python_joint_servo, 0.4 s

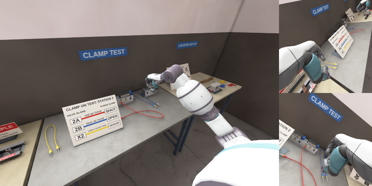R joints 26 51 5 117 44 -75 18, 662 -455 309, 30 0 -96, 96 0 30, 11, tips 24 36 134, 26 81 135, 9 55 93. L joints 81 74 -66 97 110 -62 -17, 649 393 327, -10 -22 -97, -78 62 -6, 11, tips 24 -36 133, 26 -81 135, 9 -54 93. Torso joints 561. Base. Head -30 32. Camera 116 -44 702, 73 -42 -54, -50 -86 0
right.servo_j([0.461, 0.885, 0.083, 2.035, 0.764, -1.313, 0.321])
right.gripper.move(0.011)
right.move_thumb(0.024, 0.036, 0.134)
right.move_index(0.026, 0.081, 0.135)
right.move_middle(0.009, 0.055, 0.093)
left.servo_j([1.411, 1.283, -1.150, 1.694, 1.920, -1.080, -0.295])
left.gripper.move(0.011)
left.move_thumb(0.024, -0.036, 0.133)
left.move_index(0.026, -0.081, 0.135)
left.move_middle(0.009, -0.054, 0.093)
torso.move(0.561)
base.move(0.000, 0.000, 0.000)
head.move(-0.526, 0.566)

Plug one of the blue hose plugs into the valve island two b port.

right.servo_j([0.460, 0.886, 0.085, 2.031, 0.767, -1.309, 0.318])
right.move_thumb(0.025, 0.036, 0.133)
left.servo_j([1.412, 1.281, -1.150, 1.695, 1.916, -1.081, -0.290])
left.move_index(0.025, -0.081, 0.135)
base.move(0.004, -0.026, 0.000)
